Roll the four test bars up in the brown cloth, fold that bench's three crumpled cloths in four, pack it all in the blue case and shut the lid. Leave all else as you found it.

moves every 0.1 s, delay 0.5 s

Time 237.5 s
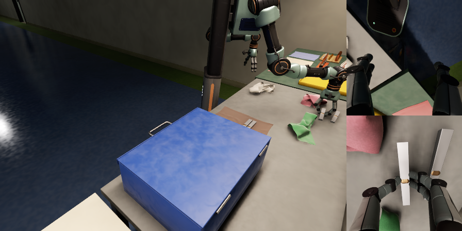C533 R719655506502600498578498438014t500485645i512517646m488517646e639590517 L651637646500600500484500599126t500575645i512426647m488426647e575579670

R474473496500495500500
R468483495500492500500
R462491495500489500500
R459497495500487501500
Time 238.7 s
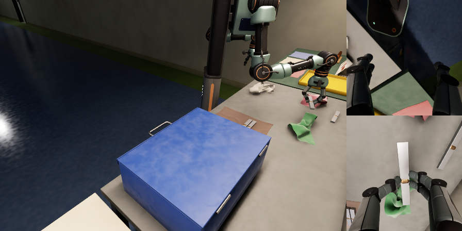C533 R687636502503600499593497464014t500485645i512517646m488517646e606594503 L651637646500600500484500599126t500575645i512426647m488426647e575579670

R490498499
R500498501
R501499501
hold
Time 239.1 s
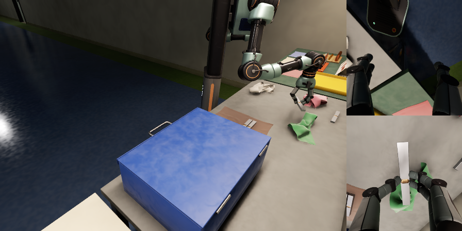C533 R670636499503600499599497485014t500485645i512517646m488517646e588587491 L651637646500600500484500599126t500575645i512426647m488426647e575579670

hold
B500500497
B500500488
Rt500523488m500480491 B500500474
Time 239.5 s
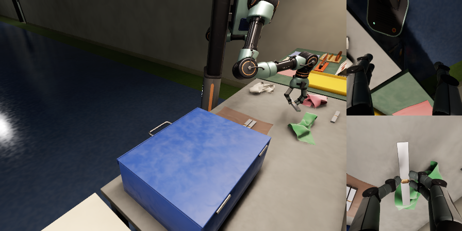C533 R666635499503600500599497490014t500485645i512517646m488517646e586586488 L651637646500600500483500599126t500575645i512426647m488426647e575579670

B500500461
B500500449
B500500439
B500500431
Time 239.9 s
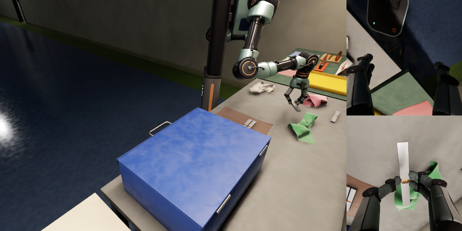C533 R665636498503600499599497489014t500485645i512517646m488517646e585586488 L651637646500600500484500599126t500575645i512426647m488426647e576579670

B499500426
B499500422
B500500422
B500500423
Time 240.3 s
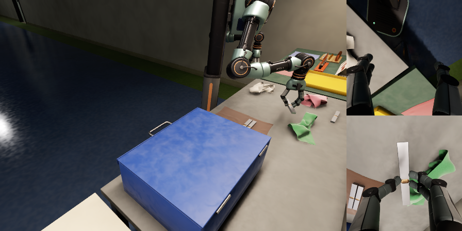C533 R654636490503600499597497477014t500485645i512517646m488517646e571586491 L658637639500600500496500600126t500575645i512426647m488426647e588579672

B500500431
B500500436
B500500446
B500500458
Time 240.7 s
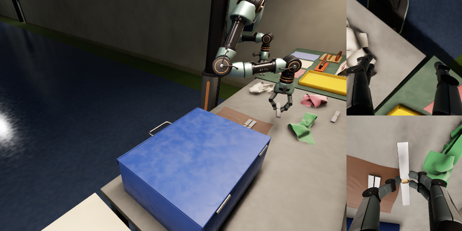C533 R632636480502600499590497456014t500485645i512517646m488517646e551586499 L668637624500600500518500598126t500575645i512426647m488426647e608579671

B500500472
B500500485
hold
hold
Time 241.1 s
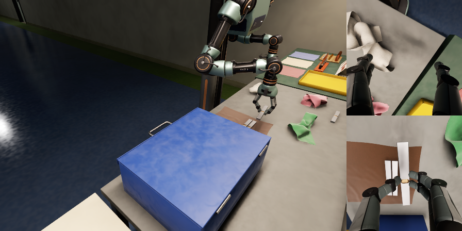C533 R610636475502600498579497439014t500485645i512517646m488517646e535586508 L674637608500600500537500593126t500575645i512426647m488426647e623579667

R500500501 B500500500
R498509500
R496519498
R495525498500499500500
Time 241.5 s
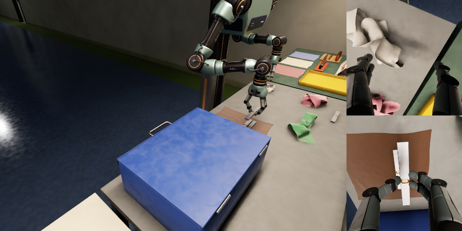C533 R602636474502600498575497434014t500485645i512517646m488517646e531586512 L676637603500600500544500590126t500575645i512426647m488426647e628579666

R495523498
R497514499
hold
hold
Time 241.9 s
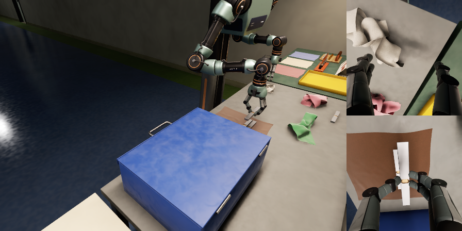C533 R602639474502600498575497434014t500485645i512517646m488517646e531586514 L676637603500600500544500590126t500575645i512426647m488426647e628579666

hold
hold
hold
hold
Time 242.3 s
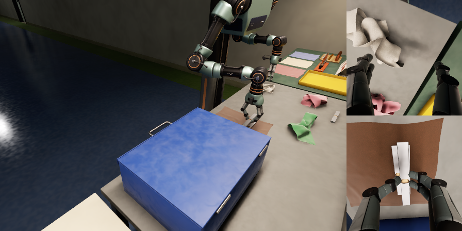C533 R600647473502600498575497434014t500485645i512517646m488517646e532587516 L676637603500600500544500590126t500575645i512426647m488426647e628579666

hold
R501503499
R502509499
R502511498
R502509498
R501507499
R500505500
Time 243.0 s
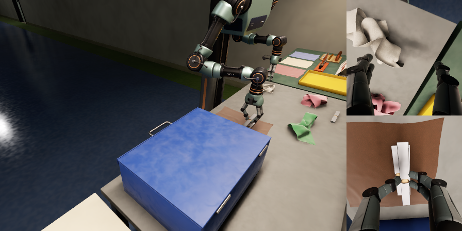C533 R600647473502600498575497434014t500485645i512517646m488517646e532587516 L676637603500600500544500590126t500575645i512426647m488426647e628579666

R500504501
R500504501
hold
hold
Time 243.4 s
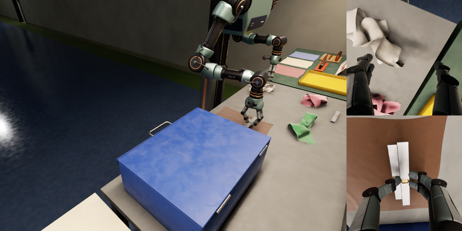C533 R601652472502600498575497434014t500485645i512517646m488517646e534588518 L676637603500600500544500590126t500575645i512426647m488426647e628579666

hold
Rt500517493i500485495m500485494
Rt500506498i500495498m500495498
R500498500t500499500i500501500m500501500
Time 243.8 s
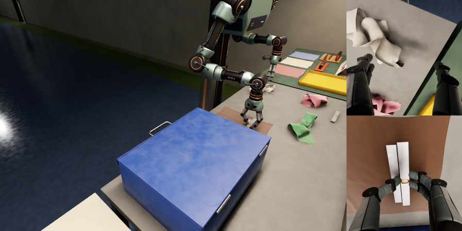C533 R601654472502600498575497434014t500485644i512517646m488517646e535589518 L676637603500600500544500590126t500575645i512426647m488426647e628579666

R500496500t500498500i500502500m500502500
R500493500t500497500i500503500m500503500
R500489501t500497500i500504500m500504500
R501485502t500492500i500505500m500505500
R505482505i500504500
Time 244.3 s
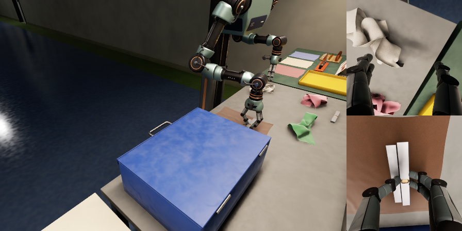C533 R601654472502600498575497434017t500484645i512518646m488518646e535589518 L676637603500600500544500590126t500575645i512426647m488426647e628579666

R511477510i500503500m500503500
R516474514
R512481510
hold
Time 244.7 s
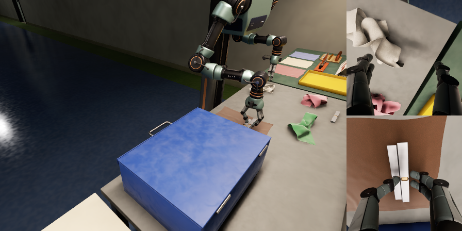C533 R601649472502600498575497434025t500480645i512522646m488522646e534588517 L676637603500600500544500590126t500575645i512426647m488426647e628579666

hold
hold
hold
hold
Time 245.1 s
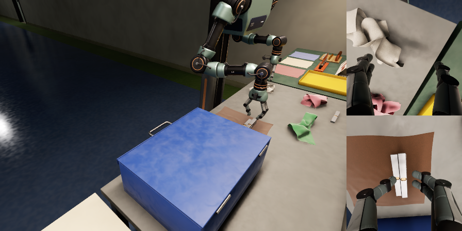C533 R606640476502600498575497434033t500474645i512524646m488525646e538591520 L676637603500600500544500590126t500575645i512426647m488426647e628579666

R500500501
hold
hold
hold
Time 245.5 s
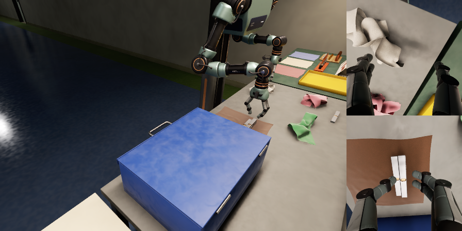C533 R606640476502600498575497434033t500474645i512525646m488525646e539591520 L676637603500600500544500590126t500575645i512426647m488426647e628579666

R511491490500504500500
R523482480500509500500
R531482475500512500500
R533489474500513500500
R534494473500513500500
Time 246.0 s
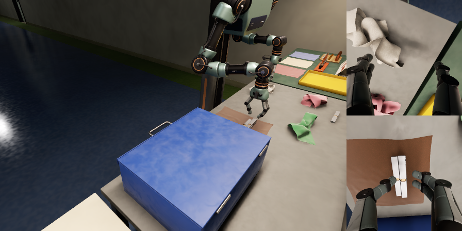C533 R606641476502600498575497434033t500474645i512525646m488525646e539591520 L676637603500600500544500590126t500575645i512426647m488426647e628579666

R533497474500513500500
R533498474500514500500
R534498473499514499500
R535497473499514499500
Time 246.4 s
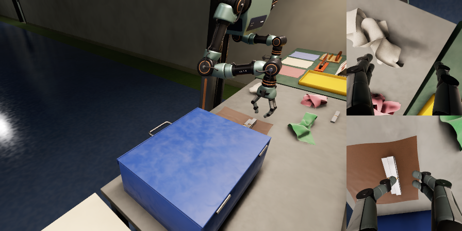C533 R616635468502600498566497425033t500474645i512525646m488525646e554594513 L676637603500600500544500590126t500575645i512426647m488426647e628579666

R534498474500514500500
R533498474500514500500
R533498474499514500500
R534497473499514500500
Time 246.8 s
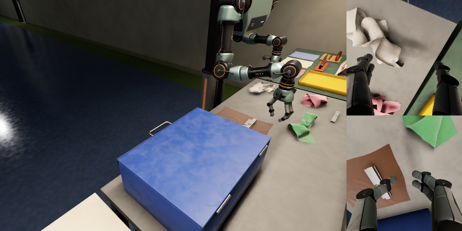C533 R630634457501600498550498413033t500474645i512525646m488525646e572594506 L676637603500600500544500590126t500575645i512426647m488426647e628579666

R532497475499513499500
R520498485499508499500
R506499495
hold
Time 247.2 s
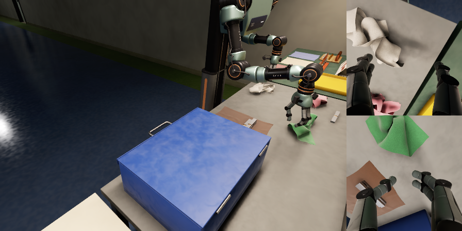C533 R645634446500600498531498405033t500474645i512525646m488525646e589588498 L676637603500600500544500590126t500575645i512426647m488426647e628579666

hold
hold
hold
B500500503
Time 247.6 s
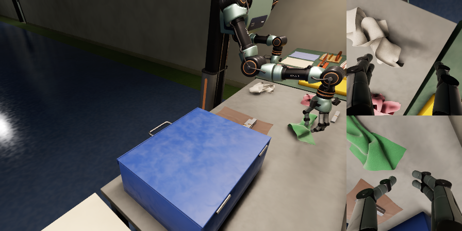C533 R656633437500600498517498401033t500474645i512525646m488525646e598583493 L676637602500600500544500590126t500575645i512426647m488426647e628578666

B500500512
B500500525
B500500539
B500500551
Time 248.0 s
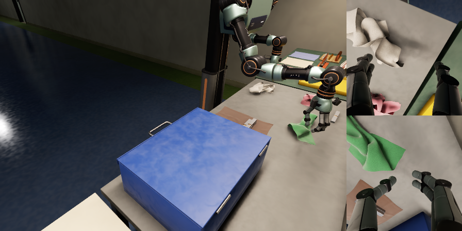C533 R655633437501600497517497401033t500474645i512525646m488525646e598583493 L676637603500600500544500590126t500575645i512426647m488426647e628578666

B500500561
B500500568
B500500576
B500500577
